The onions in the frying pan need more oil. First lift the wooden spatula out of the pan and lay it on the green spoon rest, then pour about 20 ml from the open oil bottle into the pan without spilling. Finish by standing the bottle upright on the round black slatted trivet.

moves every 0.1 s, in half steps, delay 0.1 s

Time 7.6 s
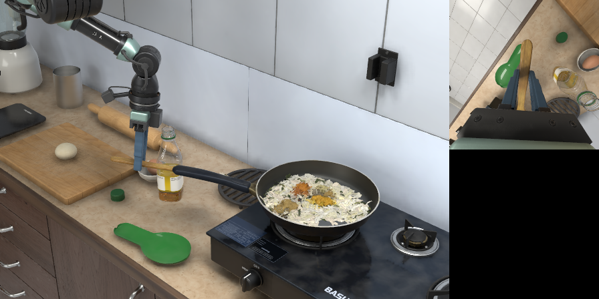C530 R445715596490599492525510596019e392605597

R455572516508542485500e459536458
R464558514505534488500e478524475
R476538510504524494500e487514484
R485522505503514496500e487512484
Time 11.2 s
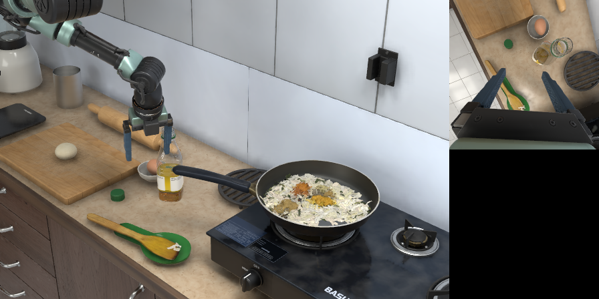C530 R455707611493593537598499522080e397608599

R540478534520536503500
R528488524514524502500
R519492515509516500500e505496504
Re497502499
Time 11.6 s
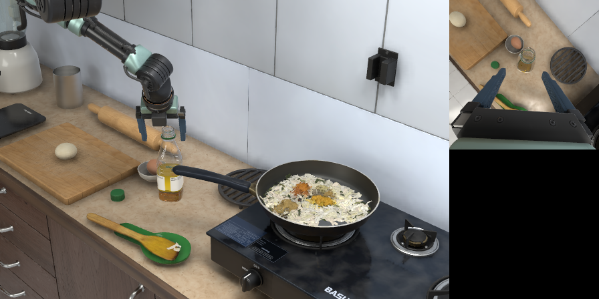C530 R462703617500587548600500499080e401606602

hold
R500500500
hold
hold
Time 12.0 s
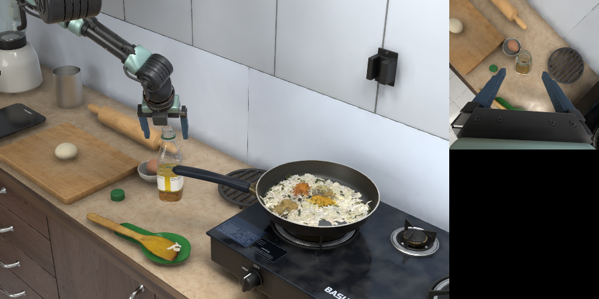C530 R463702618502587550600500495080e400606602

R500500500
hold
hold
hold
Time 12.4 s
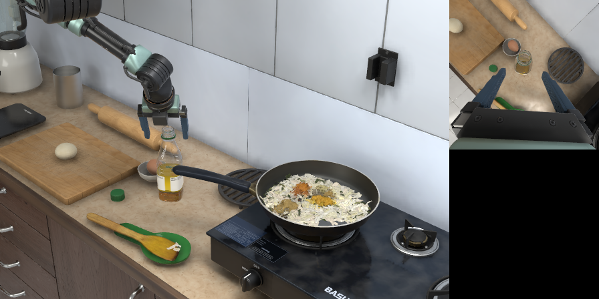C530 R463702618502587550600500496080e400606602

hold
hold
hold
hold
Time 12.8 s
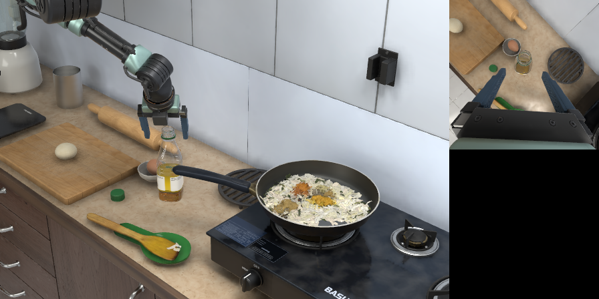C530 R463702618502587550600500496080e400606602

hold
hold
hold
hold
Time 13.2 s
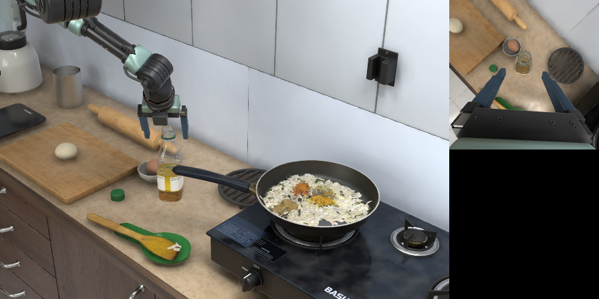C530 R463702618502587550600500496080e400606602

hold
hold
hold
hold
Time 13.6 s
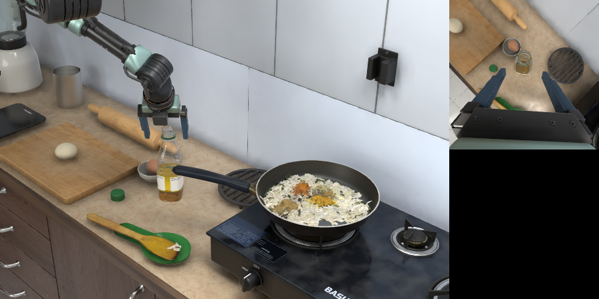C530 R463702618502587550600500496080e400606602

hold
hold
hold
hold
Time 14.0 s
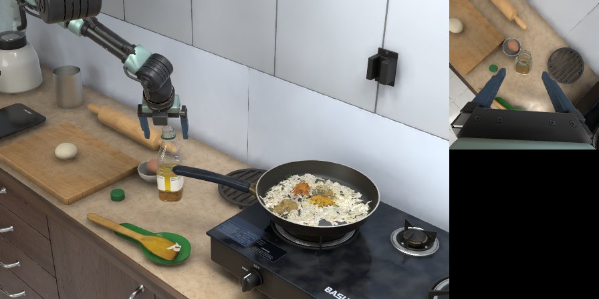C530 R463702618502587550600500496080e400606602

hold
hold
hold
hold
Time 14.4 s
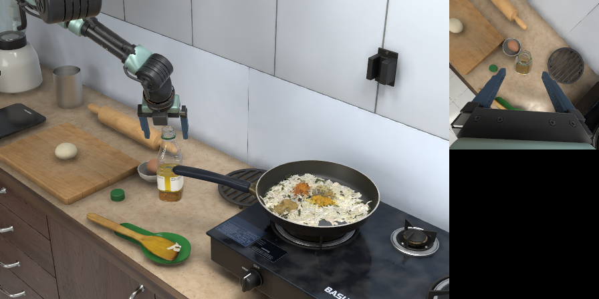C530 R463702618502587550600500496080e400606602

hold
hold
hold
hold
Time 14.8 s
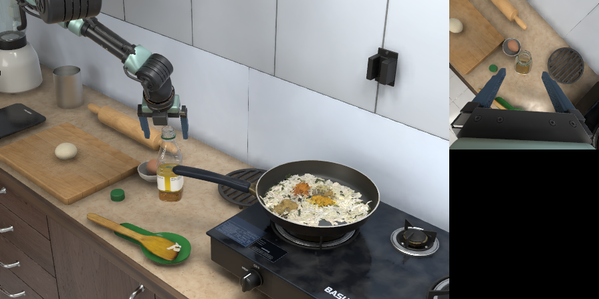C530 R463702618502587550600500496080e400606602

hold
hold
hold
hold
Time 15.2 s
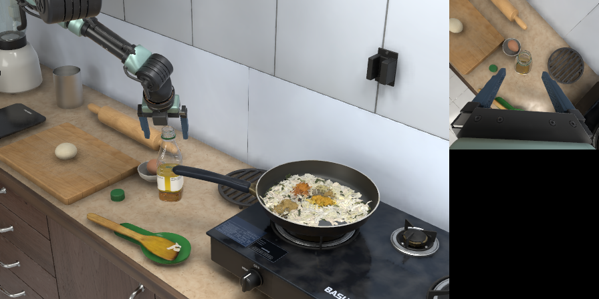C530 R463702618502587550600500496080e400606602

hold
hold
hold
hold
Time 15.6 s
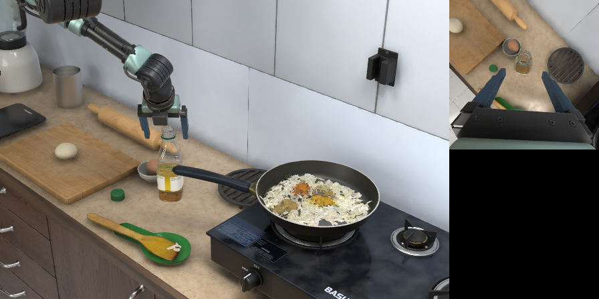C530 R463702618502587550600500496080e400606602

hold
hold
hold
hold
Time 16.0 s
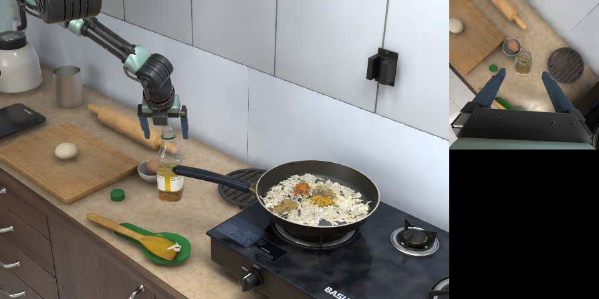C530 R463702618502587550600500496080e400606602

R499514507500502500500
R498532514
R499550521500504500500
R500562527
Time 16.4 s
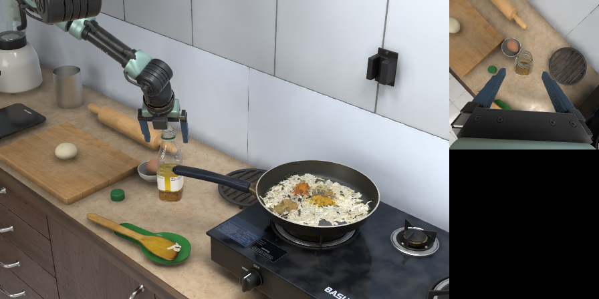C530 R463707620503587550600500494080e401607602

R501566529500502500500
R501564524e506546486
R502556521e497552477
R501546520e501542479
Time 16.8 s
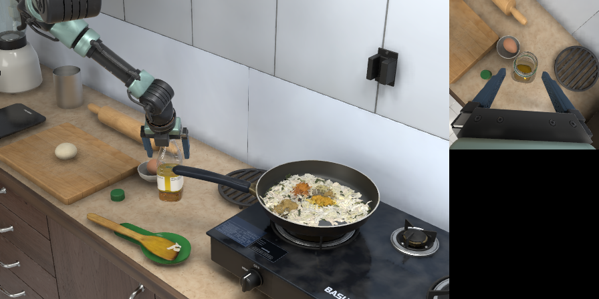C530 R463721626503587550600500493080e404616601

R501536515e503532485
R500526509e501524488
R500514504e499512494
hold
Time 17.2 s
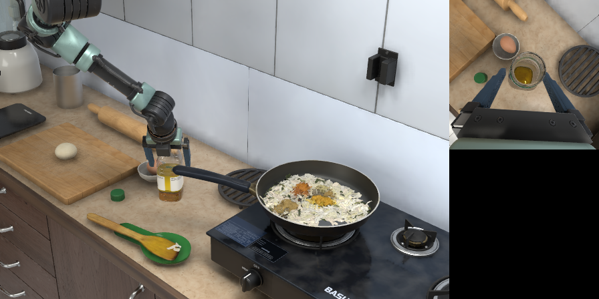C530 R463729629503587550600500493080e405624597

hold
R500500500500500500460
R500500500500500500460
R500500500500500500460
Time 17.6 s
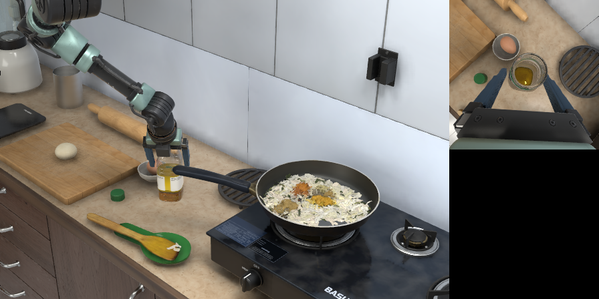C530 R463729629503587550600500493062e404624597

R500500500500500500460
R500500500500500500490
R500500500500500500490
R500500500500500500490
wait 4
R500484500
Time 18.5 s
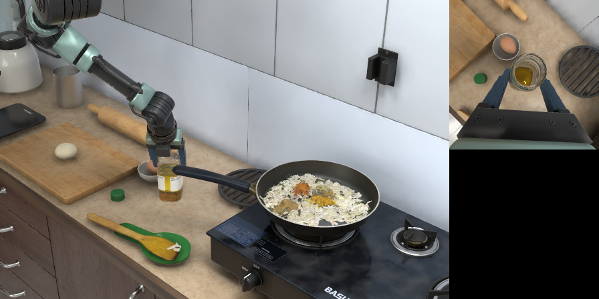C530 R463729629504587550600500493059e404624597

R504466498500502500500
R518452491502510504500
R537446484503520510500
R559450474505530515500
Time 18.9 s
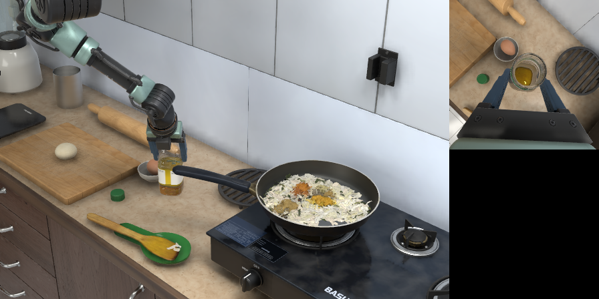C530 R466721628505586550599502487059e405618600

R574460465507540519500
R583464460508544521500e571488524
R584464462509544518500
R582464463509544518500
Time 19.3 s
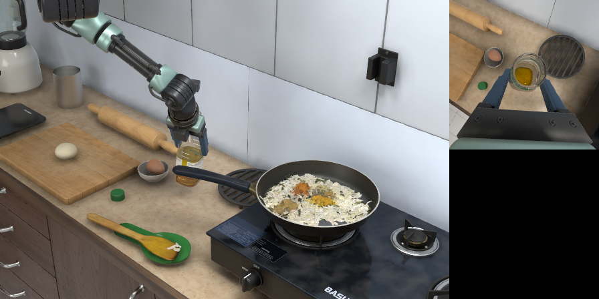C530 R480712621507585553591516462059e417615605

R583464460511544517500
R584464462513544516500
R584464462514544515500
R584462462516544514500
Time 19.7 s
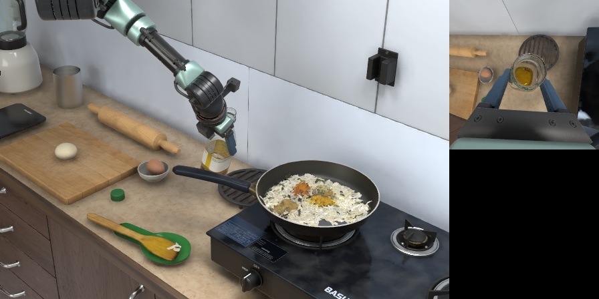C530 R499704613515581556571531436059e435611608

R584462462517544511500
R586462461519544511500
R586462461518544509500
R586462461520546508500
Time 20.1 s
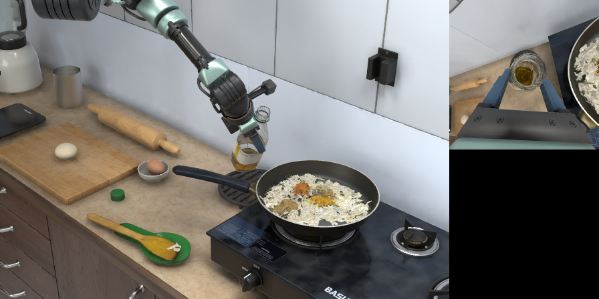C530 R518696604527576560542546422059e453606606

R586462461521546505500
R586462461520544503500e553482477
R583464460521542503500
R577470461528538502500
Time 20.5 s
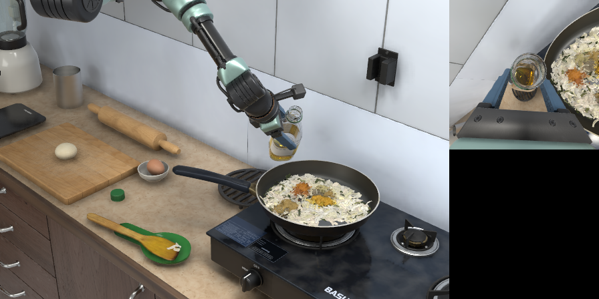C530 R539687594546567558509562422059e470599601

R564478467534534501500
R546492476540524500500e551522458
R528504484543514496500e534556460
R512514487544506493500e519582459
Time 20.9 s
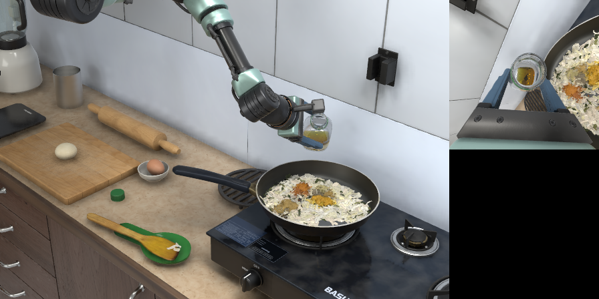C530 R552683588558553562493579439059e479600594

R503518492546502492500e509586457
R499516494542500494500e505578457
R497512495536500495500e501562462
R498504496527500495500e499542471
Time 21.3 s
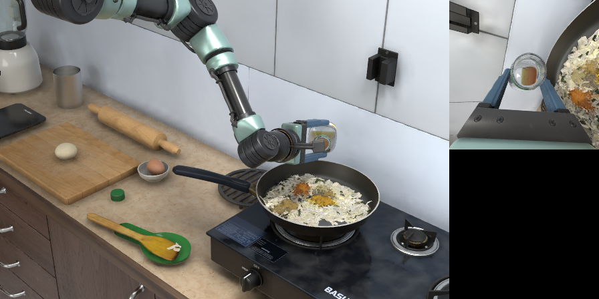C530 R553687586562528574496595468059e482618585

R499498498519500497500
R498492501514500497500e497518490
R499490498514500497500e493518495
R500488500513500498500e495514494
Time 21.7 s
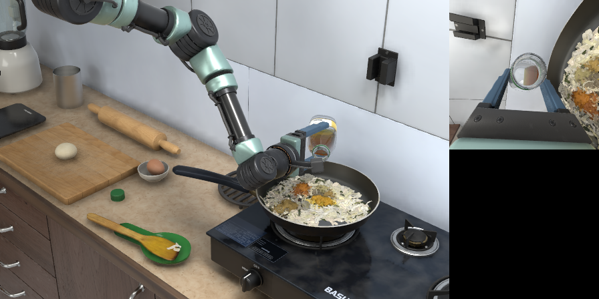C530 R553686586562512577498599486059e481626580

R500490500513500498500e495510496
Re498506496
R500498500
hold
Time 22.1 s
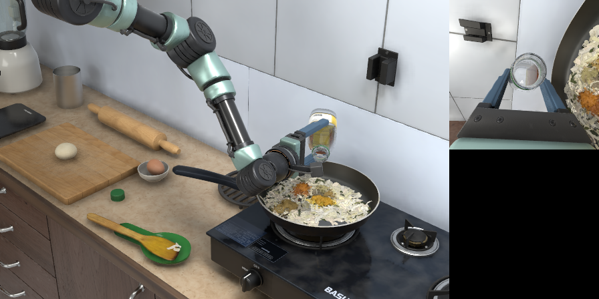C530 R553685586562506578499600493059e481628579

hold
hold
hold
hold
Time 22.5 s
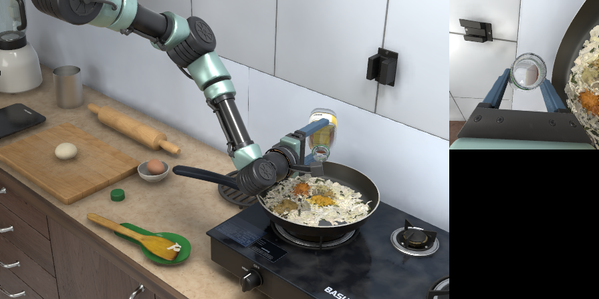C530 R553685586562506578499600493059e481627579

hold
hold
hold
R499496498506500499500e496506497
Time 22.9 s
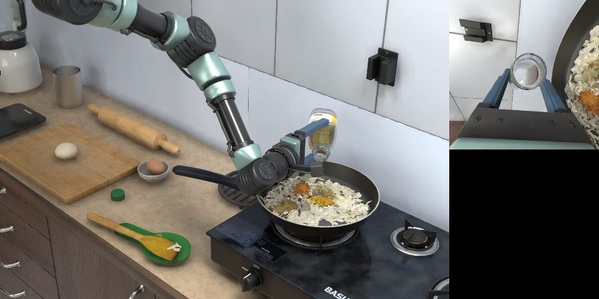C530 R553685586562506578499600493059e481627579

R499492498511500499500e494512496
R500490500511500499500e494512496
R500488500511500499500e495510496
R499490498510500497500e495510494
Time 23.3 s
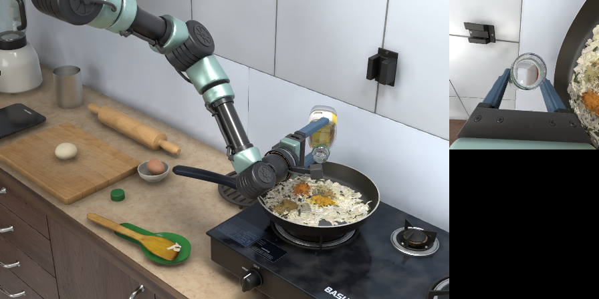C530 R553683586562501578500600499059e480629578

R499490498510500497500e495512494
R500490500511500499500e495510496
R499490498511500499500e495510496
R499490498512500496500e495512494
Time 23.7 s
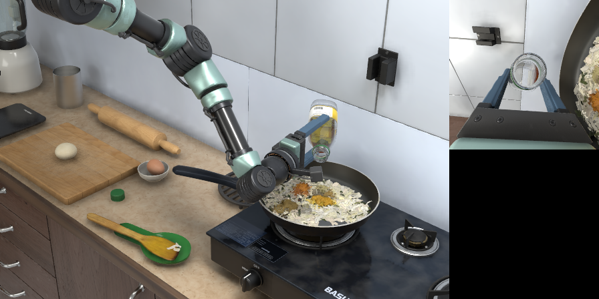C530 R553681585562494578501600507059e478632577

R499492498510500497500e495512494
R501494497506500499500e494508496
R500496500504500500500e493508499
hold
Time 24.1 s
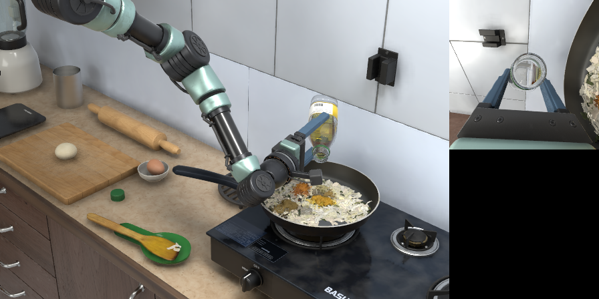C530 R553679585562488578502599513059e478634576

hold
hold
hold
hold
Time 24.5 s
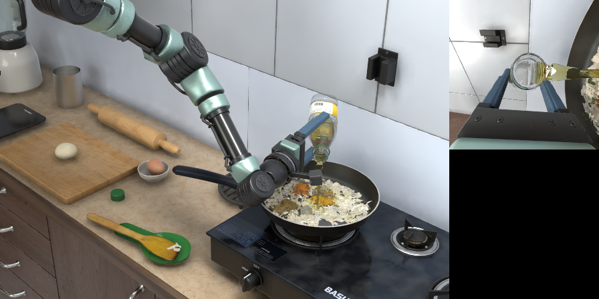C530 R553679585562487577502599514059e477635576

R500500500498500501500
R500508500490500503500e486506507
R501516502481500503500e475512513
R499520503479500502500e478508514
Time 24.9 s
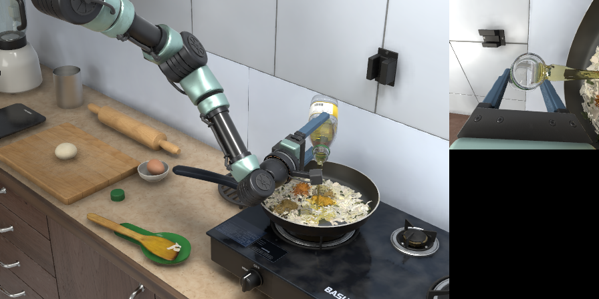C530 R553680585562491578501599511059e476635577

R500518504481502503500
R501514502483502502500
R501510502487500502500
R500506500
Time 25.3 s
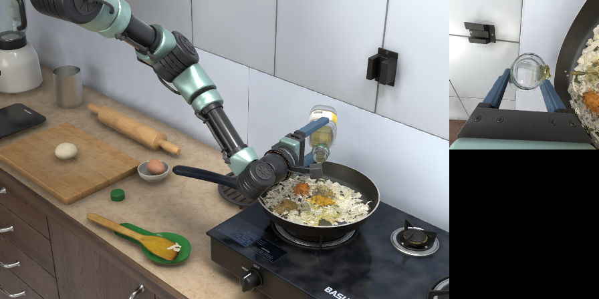C530 R553684586563503578500600496059e472636580

hold
R500500500500500500500
R500500500
hold
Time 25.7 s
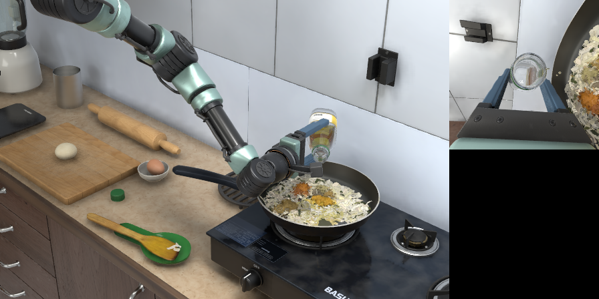C530 R553685586562506578499600493059e472636580

hold
hold
hold
hold
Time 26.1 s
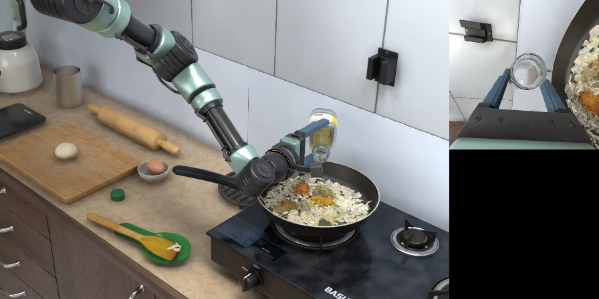C530 R553685586562506578499600493059e472636580

hold
hold
hold
hold
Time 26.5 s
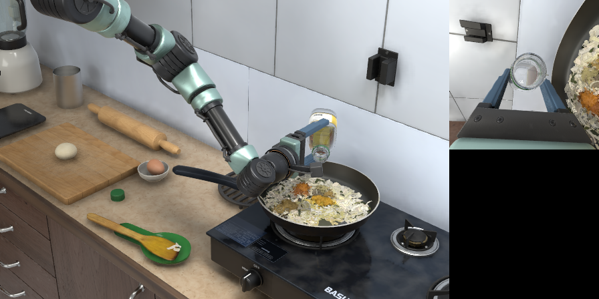C530 R553685586562506578499600493059e472636580

hold
hold
hold
hold
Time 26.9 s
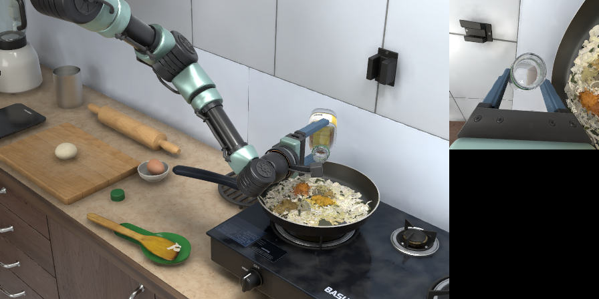C530 R553685586562506578499600493059e472636580

hold
hold
hold
hold
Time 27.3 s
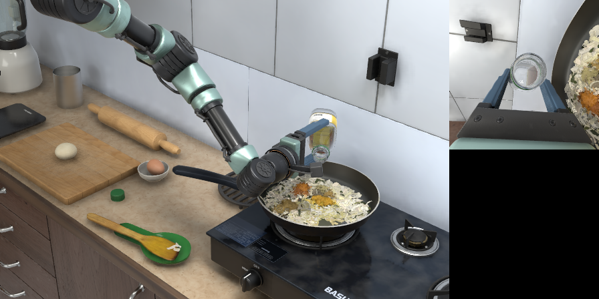C530 R553685586562506578499600493059e472636580

hold
hold
hold
hold
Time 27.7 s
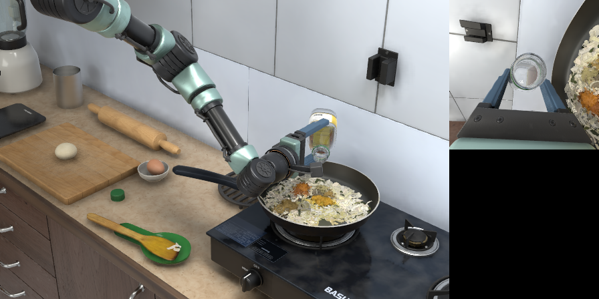C530 R553685586562506578499600493059e472636580

hold
hold
hold
hold
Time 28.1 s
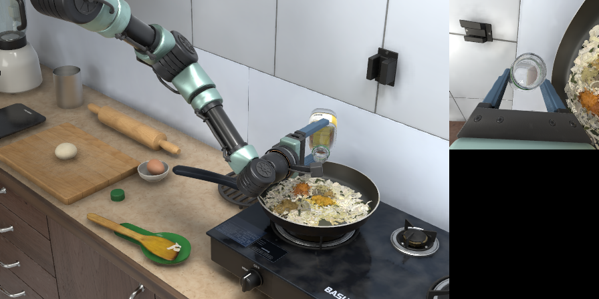C530 R553685586562506578499600493059e472636580

hold
hold
hold
hold
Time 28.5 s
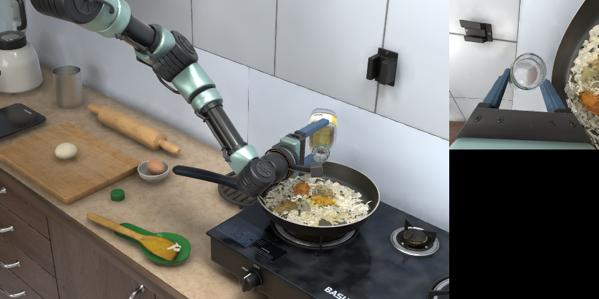C530 R553685586562506578499600493059e472636580

hold
hold
hold
hold
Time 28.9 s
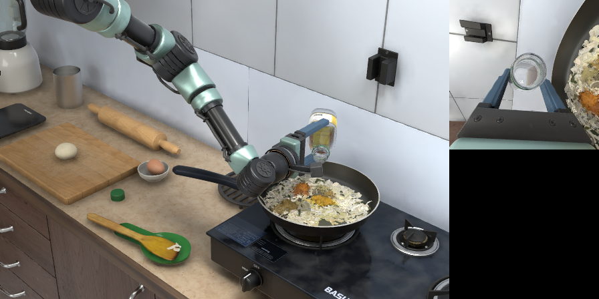C530 R553685586562506578499600493059e472636580

hold
hold
hold
hold
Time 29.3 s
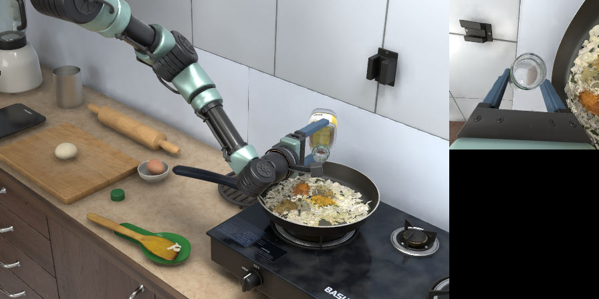C530 R553685586562506578499600493059e472636580

hold
hold
hold
hold
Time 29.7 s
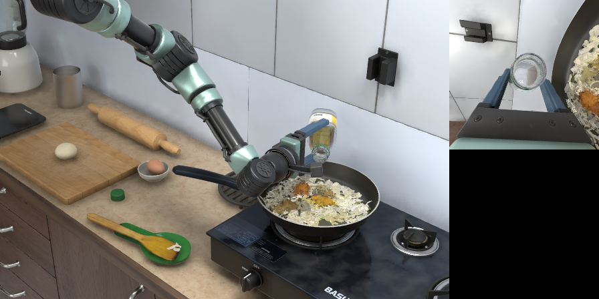C530 R553685586562506578499600493059e472636580

R501498502492500502500
R500496504481500503500
R500494509471500504500
R501494511462500506500
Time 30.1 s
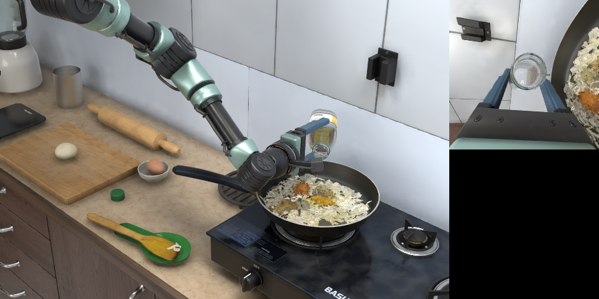C530 R553684586562512577498599486059e470634583

R501494511456498507500
R499494512454498506500
R493500517454496506500
R485506523454494506500
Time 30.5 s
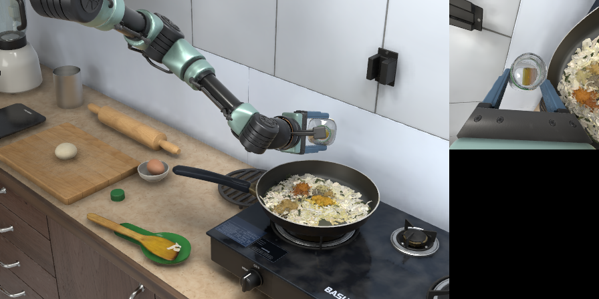C530 R553683589560539569494589455059e463629592

R475518535454488503500e443500525
R464532548458480501500
R451546559460474500500
R446552566462470499500
